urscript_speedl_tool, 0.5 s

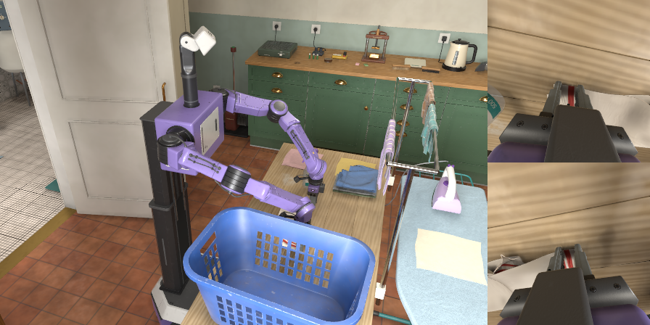R 233 1218 1282, 0 100 0, -34 0 -94, 24. L 331 1218 1581, 1 100 0, -33 0 -94, 30. Base. Camera 2032, 0 53 85, 100 1 0

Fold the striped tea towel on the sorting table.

speedl(in_tool([0.000, -0.004, 0.000, -0.01, 0.00, 0.00]), a=5) # right
rq_move(235) # right
speedl(in_tool([0.001, 0.004, 0.000, 0.00, -0.01, 0.00]), a=5) # left
rq_move(200) # left
set_base([0.000, 0.000, 0.000])
